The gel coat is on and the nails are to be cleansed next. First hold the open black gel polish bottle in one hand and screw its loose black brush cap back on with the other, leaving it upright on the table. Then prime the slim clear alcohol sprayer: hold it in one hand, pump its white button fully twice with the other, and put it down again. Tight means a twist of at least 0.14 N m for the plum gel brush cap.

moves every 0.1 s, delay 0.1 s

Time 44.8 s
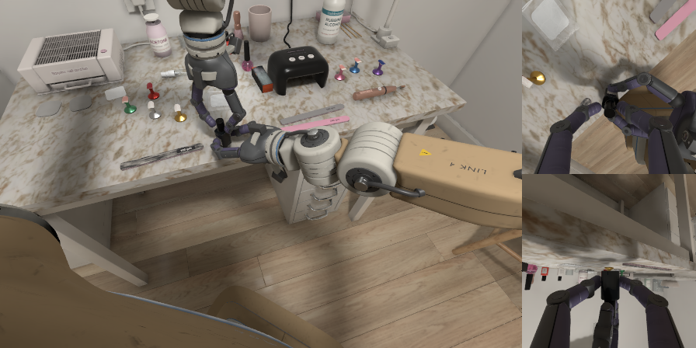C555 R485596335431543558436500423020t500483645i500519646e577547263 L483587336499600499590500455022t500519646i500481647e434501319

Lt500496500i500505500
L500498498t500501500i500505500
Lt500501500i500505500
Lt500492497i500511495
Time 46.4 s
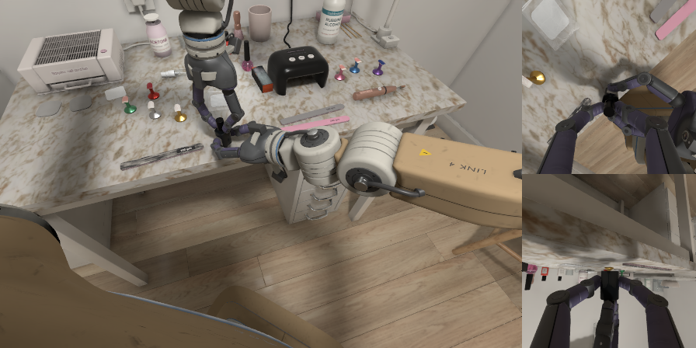C555 R485596335431543558436500423020t500483645i500519646e576547263 L483587336500600499590500456011t500515646i500488646e434501319

Lt500503500i500497500
Lt500503500i500497500
Lt500502500
hold
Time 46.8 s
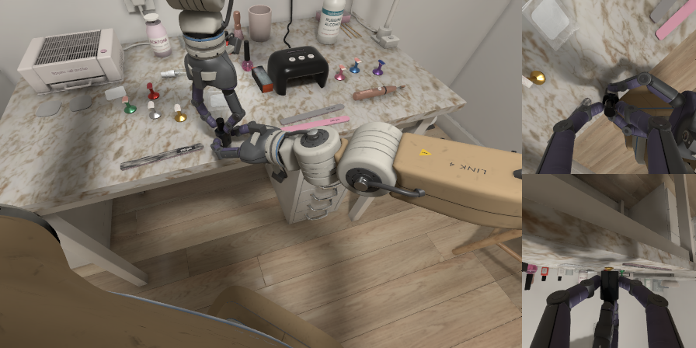C555 R485596335431543558436500423020t500483645i500519646e576547263 L483587336500600499590500456017t500518646i500484647e434501319

Lt500499500i500497500
Lt500499500
L500499499t500501500
L500500500t500496500i500505500
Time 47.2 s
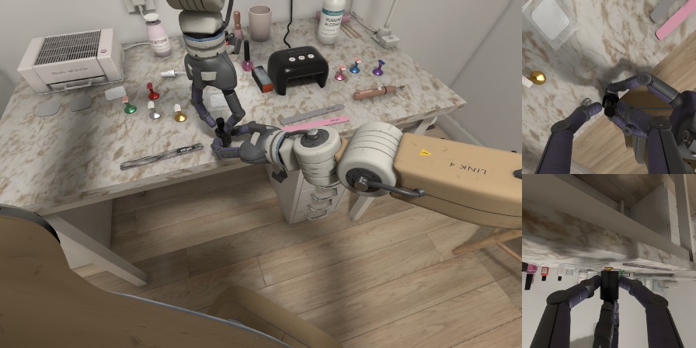C555 R485596335431543558436500423020t500483645i500519646e577547263 L483587336500600499590500456020t500518646i500482647e434501319

Li500505500
Li500505500
Lt500502500i500505500
Lt500497499i500505498
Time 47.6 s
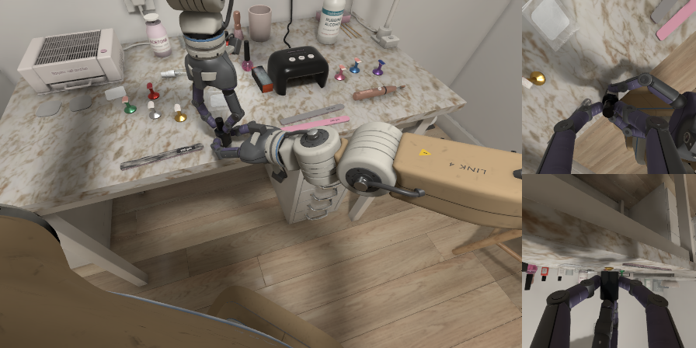C555 R485596335431543558436500423020t500483645i500519646e576547263 L483587336500600499590500455014t500516646i500485647e434501319

Lt500486494i500519491
Lt500475488i500530482
Lt500473485i500534478
Lt500474486
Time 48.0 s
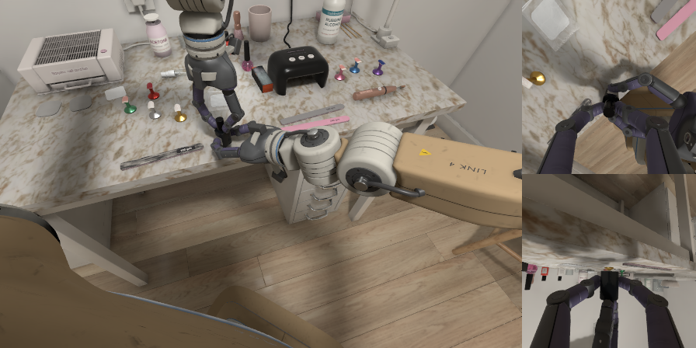C555 R485596335431543558436500423020t500482645i500518646e576547263 L483587336500600499590500456009t500514645i500488646e434501319

Lt500475487i500534479
hold
hold
L500498499501508500500
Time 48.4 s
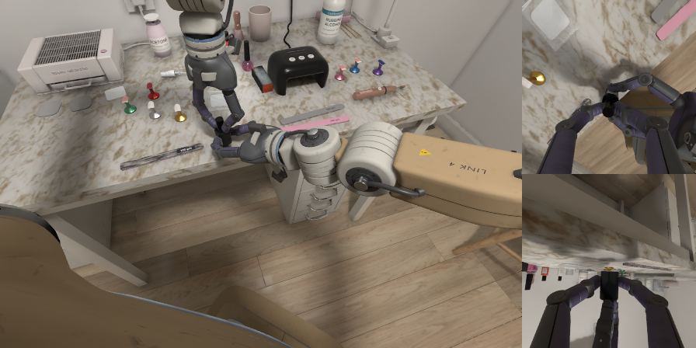C555 R485596335431543558436500423020t500482645i500518646e576547263 L483587336500600499590500456009t500514645i500488646e434501319

L500498499500515500500
L500498499500517500500
L500498499500515500500
L500498498500510500500
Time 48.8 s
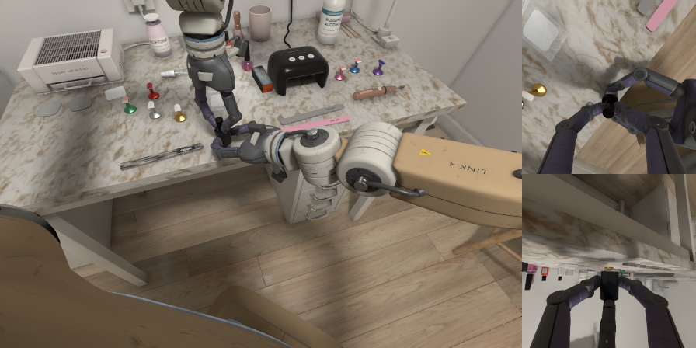C555 R485596335431543558436500424020t500482645i500518646e576547263 L483587336500600499577500437009t500514645i500488646e434500318

hold
hold
L501498499500509500500
L501498499500517500500e502502501
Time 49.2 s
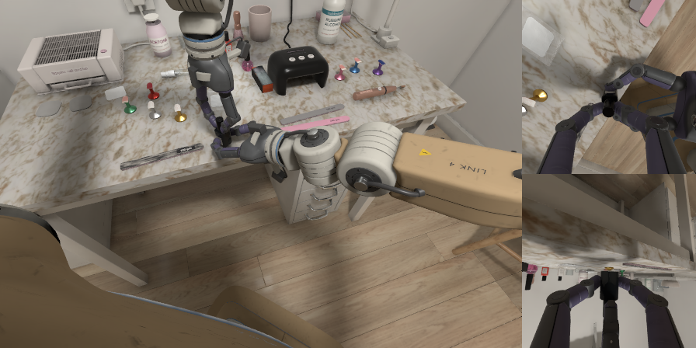C555 R485596335431543558436500424020t500482645i500518646e576547263 L483587336500600499574500433009t500514645i500488646e434500318

L500498499501518500500
L500498499500516500500
L501497499500510500500
Rt500527487i500467481 Lt500481490i500528482
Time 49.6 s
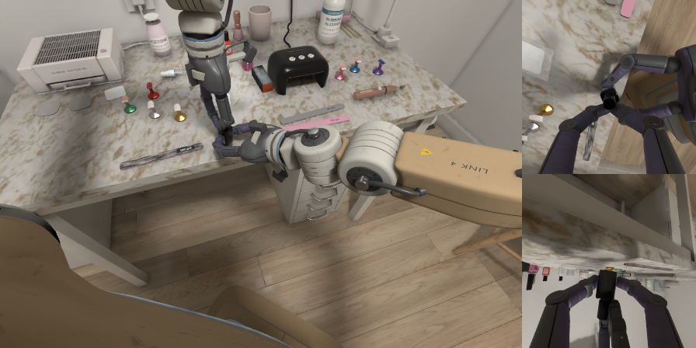C555 R485596335431543558435500424020t500479647i500515644e577547263 L482587336499600499555500417000t500507643i500496643e434500318

Ri500469483
Lt500503503i500497504
L500498499500500500500t500502503i500498504
Lt500506502i500499503
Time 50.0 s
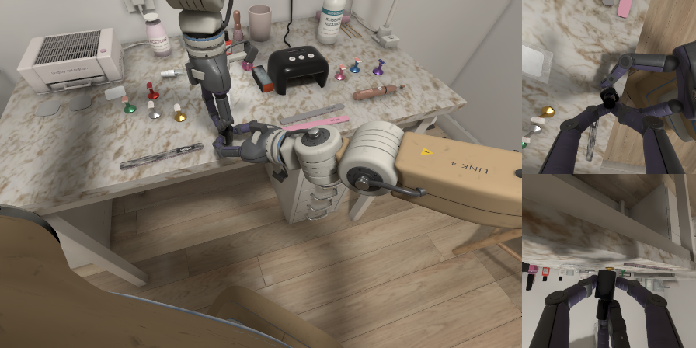C555 R485596335431543558435500424020t500479647i500515644e577547263 L482586336499600499554500416000t500509645i500495645e434499318

Lt500496498i500507497
Lt500485492i500521487
L500498499500500500500t500476486i500531477
Li500530478
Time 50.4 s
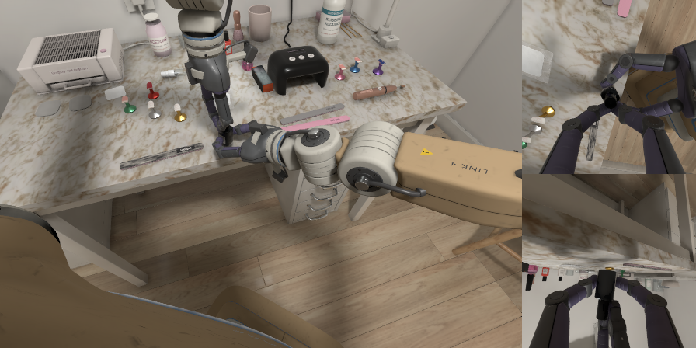C555 R485596335431543558435500424020t500479647i500515644e577547263 L482586336499600499553499415000t500508644i500498644e434499318

Rt500529486i500469484 L501498499t500478487
Li500529479
Lt500480487i500528479
Lt500485490i500522484
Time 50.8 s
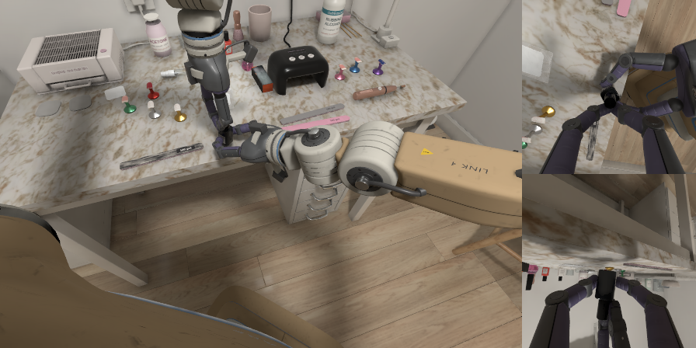C555 R485596335431543558435500424020t500479647i500515644e577547263 L482586336499600499553499415000t500508644i500498644e434499318

Lt500502497i500500496
Lt500521502i500475503
Lt500526503i500467504
Lt500523503i500470504
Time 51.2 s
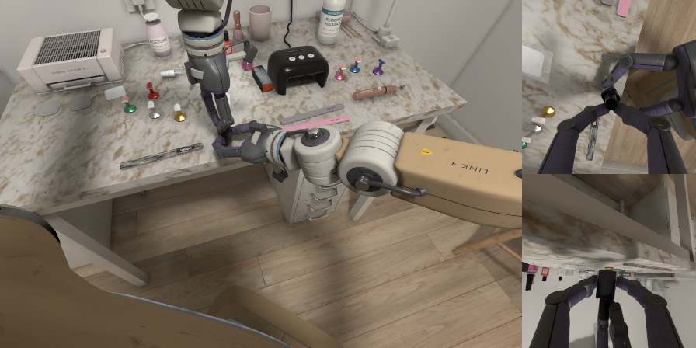C555 R485596335431543558436500423020t500480646i500516645e577547263 L482586336499600499553499415014t500519644i500488644e434499318

L500499498t500510501i500484501
Lt500501500i500496500
Lt500498500
Li500502500
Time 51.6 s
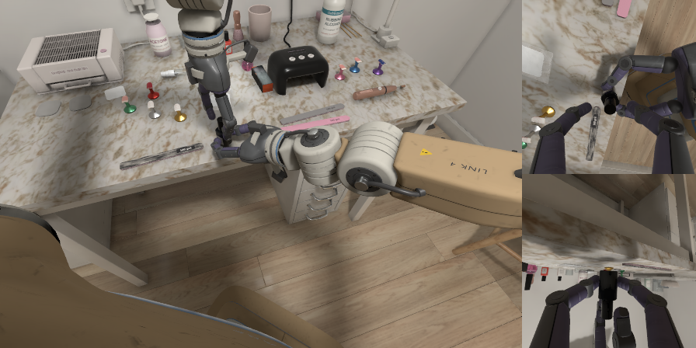C555 R485596335431543558436500423020t500481646i500517646e577547263 L482586336499600499554499416051t500534646i500466647e434499318

hold
Lt500499500
Lt500499500i500501500
L501499499501489500500t500499500i500501500
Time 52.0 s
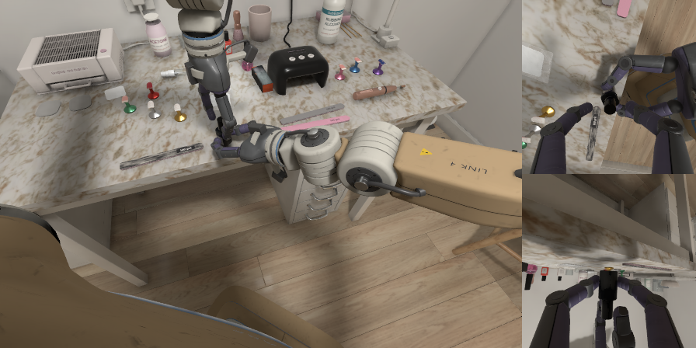C555 R485596335431543558436500423020t500481646i500517646e577547263 L482586336499600499554499416048t500532646i500468647e434499318

L501499499501472500500t500499500i500502500
L501498499501462500500t500499500
L501498499500460500500e501506504
L501498498500470500500
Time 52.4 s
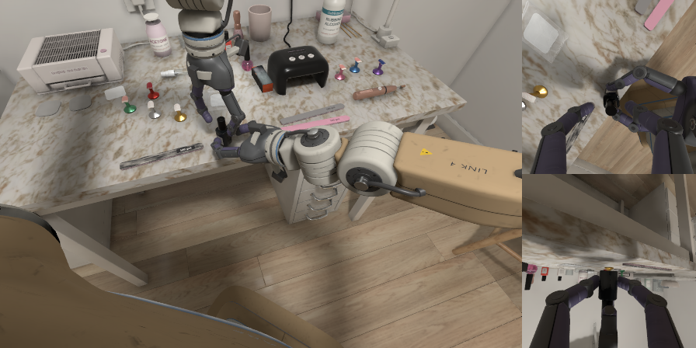C555 R485596335431543558436500423020t500481646i500517646e577547263 L483586336500600500583500445046t500532646i500469647e434500318

L500498498500486500500
hold
hold
L502500500t500493500i500506500
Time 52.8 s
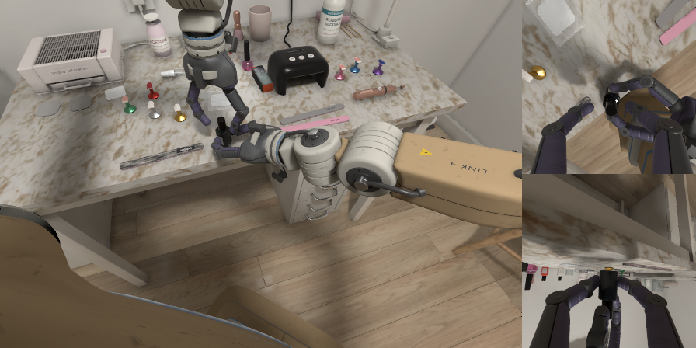C555 R485596335431543558436500423020t500481646i500517646e577547263 L483586336500600499593500462045t500531646i500470647e434501319

L504501502t500495500
Lt500495500
Lt500495500i500506500
Li500506500
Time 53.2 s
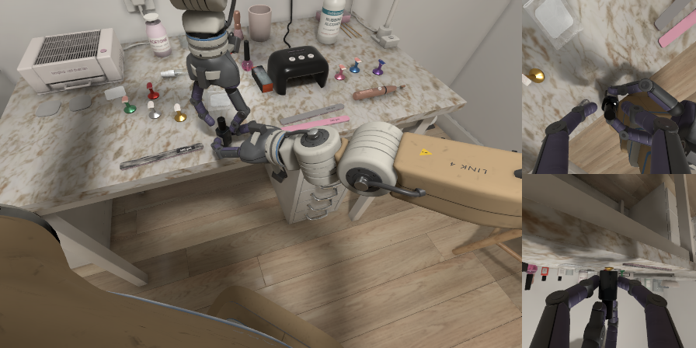C555 R485596335431543558436500423020t500481646i500517646e576547263 L484587337500600499593500462034t500526646i500475647e435501319

Lt500495500i500506500
Lt500495500i500506500
Li500506500
Lt500496500i500506500
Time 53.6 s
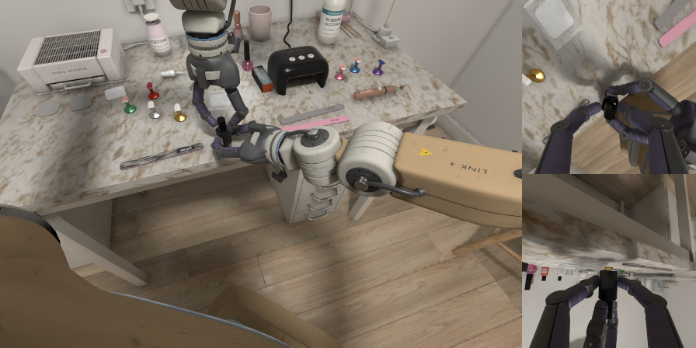C555 R485596335431543558436500423020t500481646i500517646e577547263 L484587337500600499592500462019t500519646i500483647e435501319

Lt500496500i500506499
Lt500496500i500506499
Lt500499500i500501500
Lt500491496i500515494
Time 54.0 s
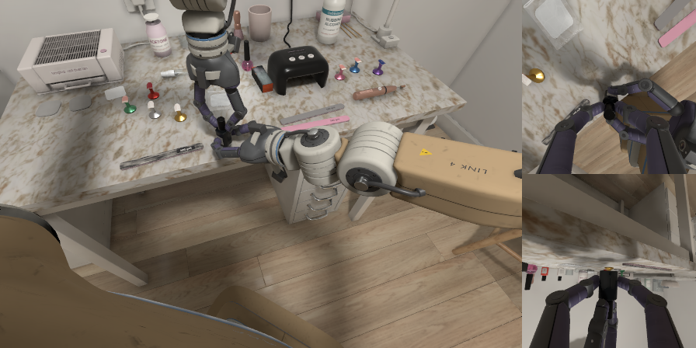C555 R485596335431543558436500423020t500481646i500517646e577547263 L484587337500600499592500462013t500516646i500487647e435501319

Lt500481491i500528485
Lt500474486i500537476
Li500535478
Li500535478
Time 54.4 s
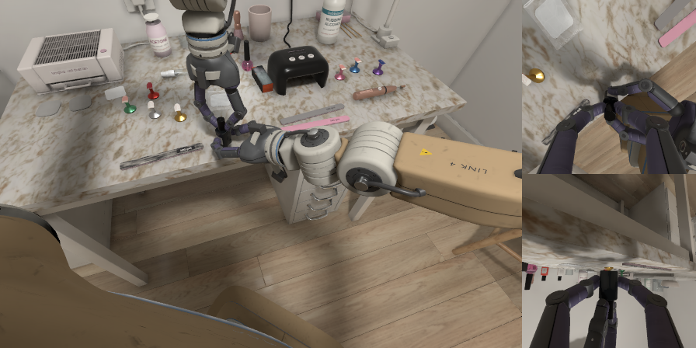C555 R485596335431543558436500423020t500481645i500517646e577547263 L484587337500600499592500462009t500514645i500489646e435501319

hold
hold
L500498499500508500500e502503502
L500498499500517500500
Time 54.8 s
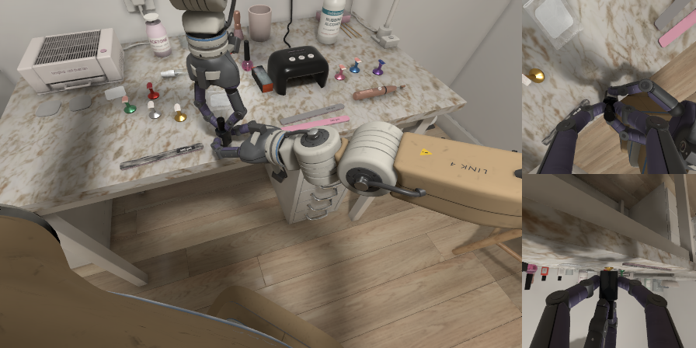C555 R485596335431543558436500423020t500482645i500518646e577547263 L484587337500600499592500461009t500514645i500489646e435501319

L500498498501520500500
Rt500526487i500464480 L501498498501518500500e502502501
L500498498500511500500t500478489i500532481
L500498499t500485493i500524487
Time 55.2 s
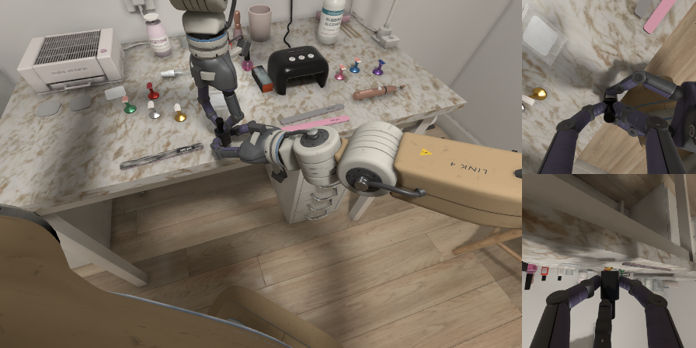C555 R485596335431543558436500423020t500483645i500519646e577547263 L484587337500600500578500438007t500513645i500490646e435501319

Lt500489496i500518492
Lt500486494i500522489
Lt500488495i500518491
Lt500495498i500506497
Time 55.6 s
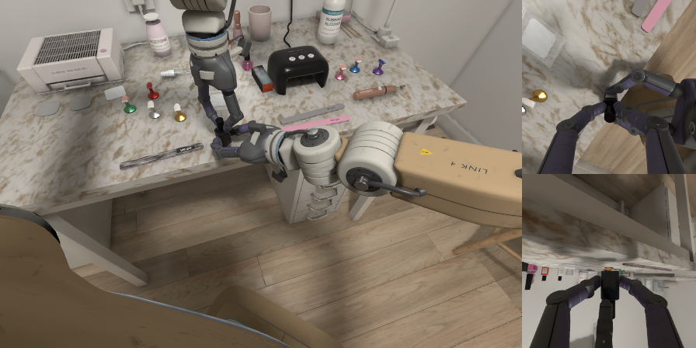C555 R485596335431543558436500423019t500483645i500519647e577547263 L484587337500600500578500437008t500514645i500489646e435502319

Lt500501500i500499500
Lt500503500i500497500
Lt500504500i500497500
hold
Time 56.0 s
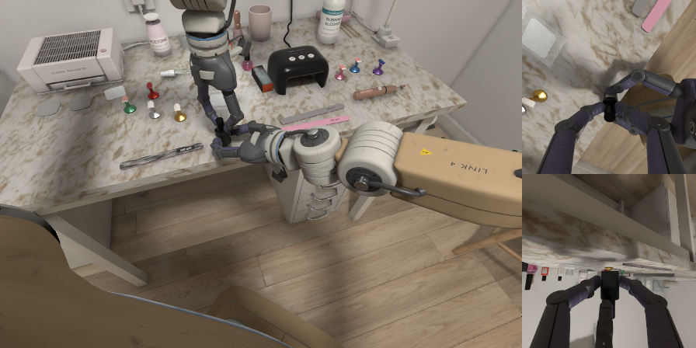C555 R485596335431543558436500423020t500483645i500519647e577547263 L484587337500600500578500437015t500518646i500486646e435502319

hold
Lt500499500i500496500
L500499498t500499500
L498499497t500500501
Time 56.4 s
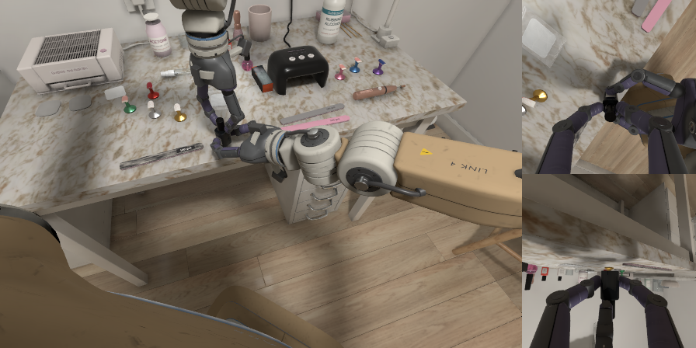C555 R485596335431543558436500423020t500483645i500519647e577547263 L484587337500600500578500437018t500518645i500484646e435501319

L497498496
L498498497t500501500
hold
hold
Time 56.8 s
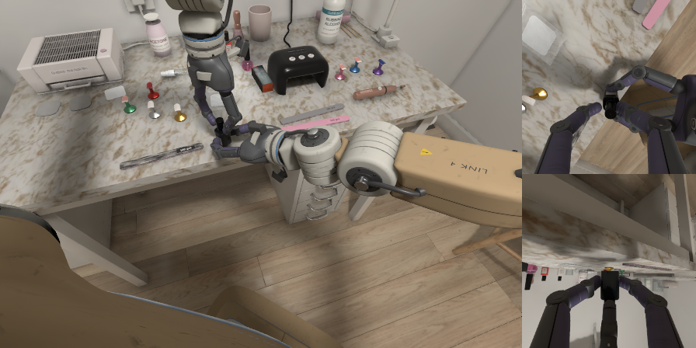C555 R485596335431543558436500423020t500483645i500519647e577547263 L483587336500600500578500437021t500519646i500482646e433501319

Lt500495500i500504500
Rt500524489i500463479 Lt500496500
Lt500495500i500504500
Lt500501500i500504500
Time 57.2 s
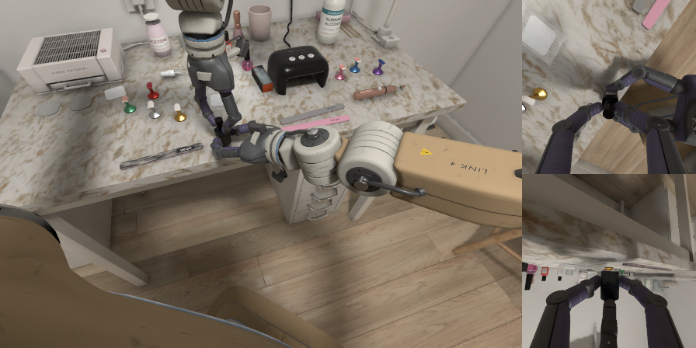C555 R485596335431543558436500423020t500483645i500519647e577547263 L483587336500600500578500437015t500516646i500485646e434501319

Lt500502500i500504500
Lt500498500i500501500
Lt500487496i500514494
Lt500477490i500526485
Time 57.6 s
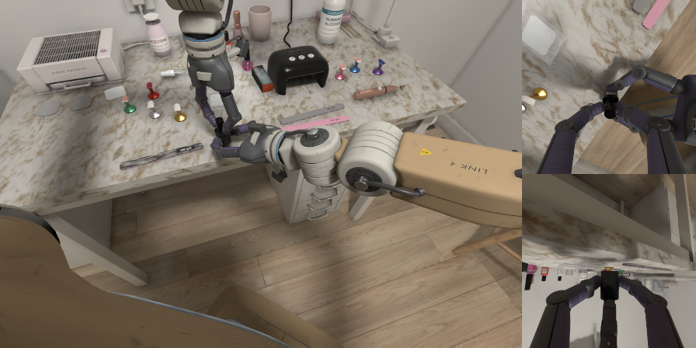C555 R485596335431543558436500423020t500483645i500519647e577547263 L483587336500600500578500437012t500516646i500487646e434501319

Lt500473485i500536477
Lt500475486i500535478
Lt500475487i500535478
hold
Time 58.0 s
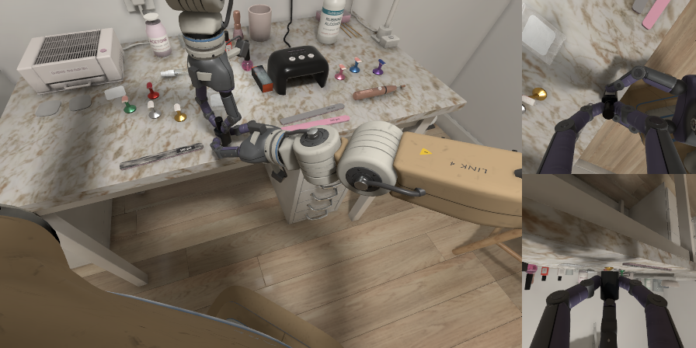C555 R484596335431543558436500423020t500483645i500519647e576547263 L483587336500600500578500437009t500514645i500488646e434502319

hold
hold
L500498499500509500500
L500498499500517500500
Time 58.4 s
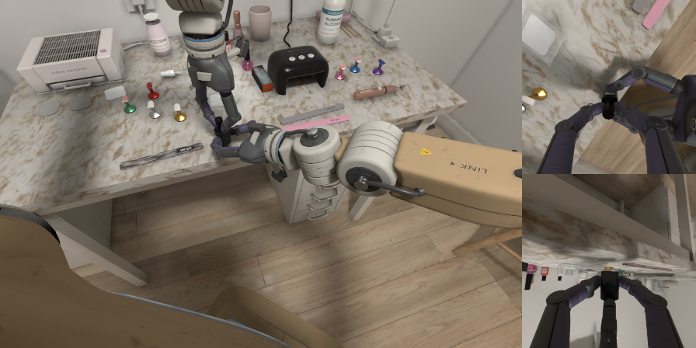C555 R484596335431543558436500423020t500483645i500519647e576547263 L483587336500600499577500436009t500514645i500488646e434502319

L500498498500519500500
L500498498501518500500
L500498499501511500500
hold
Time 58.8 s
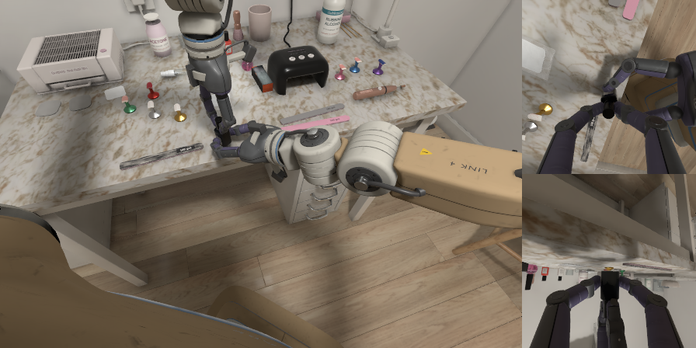C555 R484596335431543558436500424020t500483645i500519647e576547263 L483587336500600500557500418009t500514645i500488646e434500318

hold
L500498499500509500500
L500498498500518500500
L500498498500519500500e502501501
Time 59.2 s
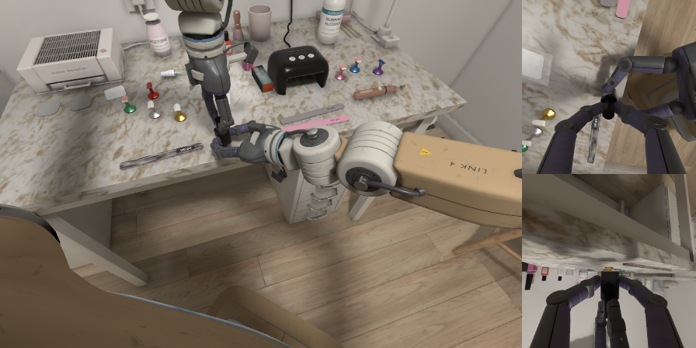C555 R484596335431543558435500424020t500483645i500519647e576547263 L483587336500600500545500411009t500514645i500488646e434500318

Ri500462478 L500498498500517500500
L500498499500511500500
hold
hold
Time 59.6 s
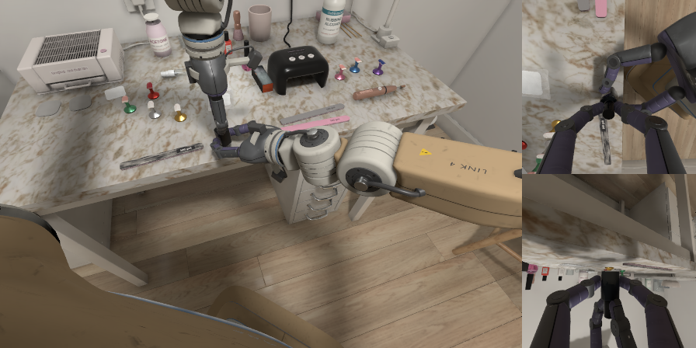C555 R485596335431543558435500424020t500483645i500519647e576547263 L483587336500600500530500405009t500514645i500488646e434500318

Rt500518492i500470485
Rt500506498i500489496
Rt500499500i500501500
Rt500497500i500503500
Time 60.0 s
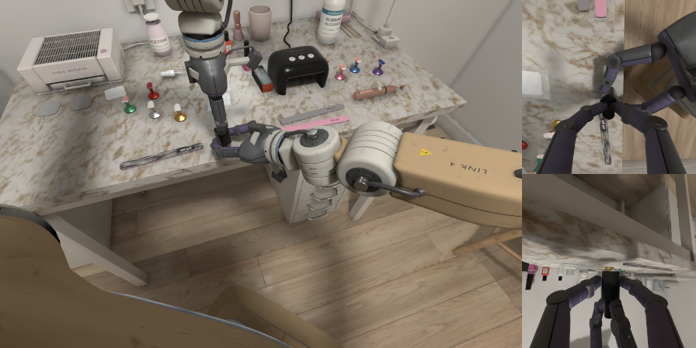C555 R485596335431543558435500424021t500483645i500520647e576547263 L483587336500600500530500405009t500514645i500488646e434500318

Rt500495500i500504499
Rt500489501i500507499
Rt500489501i500507499
Rt500494501i500504500 Lt500481491i500529484
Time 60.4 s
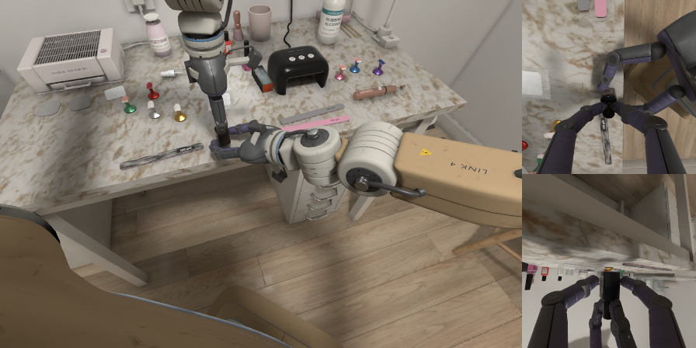C555 R485596335431543558436500423035t500475645i500526647e577547263 L483587336500600500530500405009t500513645i500488646e434500318

Ri500501500 Lt500487494i500521490
Rt500501500 Lt500489496i500517493
R501498498
R503496495
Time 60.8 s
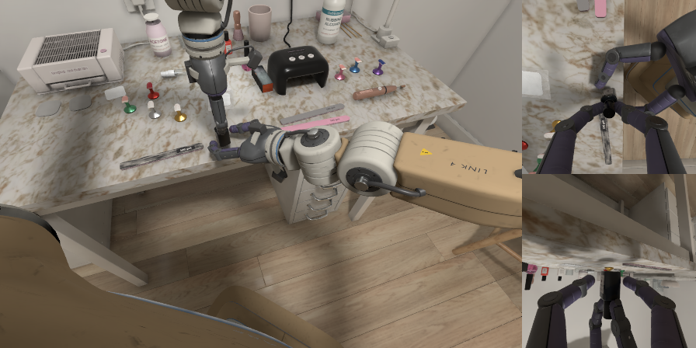C555 R485596335431543558436500423041t500471646i500529647e577547263 L483587336500600500530500405010t500515646i500488646e434500318

R508493492
R515489486
R520486482t500505500i500495500 L501499500
R517488485 L500500506e504506504
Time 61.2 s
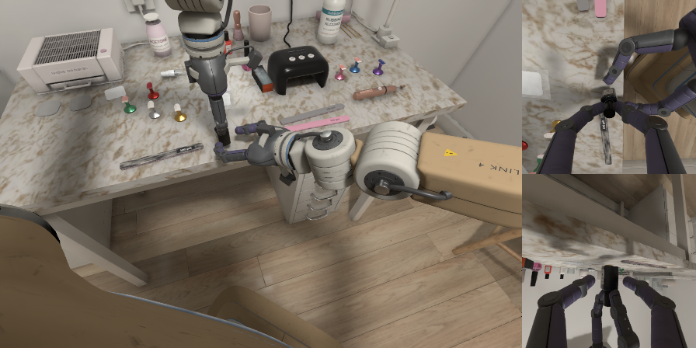C555 R489593331431543558435500424041t500471646i500528647e582545262 L483587336500600500530500405010t500515646i500488646e434500318

R510492490t500502500i500498500 L500500514e505511507
R506494493t500506499i500491498 L500500523e508516510
R506495494t500501500i500499500 L501502526e510520512
R506495494t500505499i500492498 L501505519t500486494i500519491e509519510
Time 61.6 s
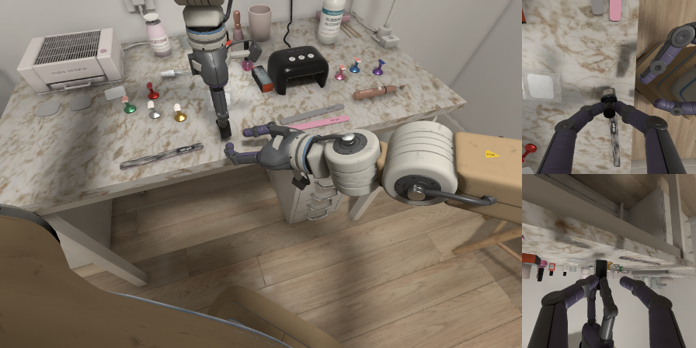C555 R494590327431543558436500424028t500477646i500522646e589542260 L482588344500600499530499405010t500515646i500488646e435504321

R507495494t500498501i500502501 L500507511e507515507
R505495494 L500506505t500487495i500517492
R503496496 L500504501
R502497497t500499500 L500502499t500488495
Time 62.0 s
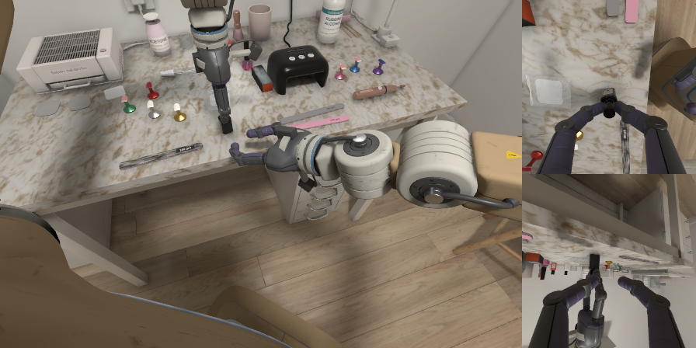C554 R491587331431543558436500423029t500477646i500522646e588540266 L478590355500600499531499405010t500514646i500488646e432508329

R502498498 L500500498t500491496i500513494
Lt500497499i500505499
Lt500501500i500499500
Lt500503500i500497500
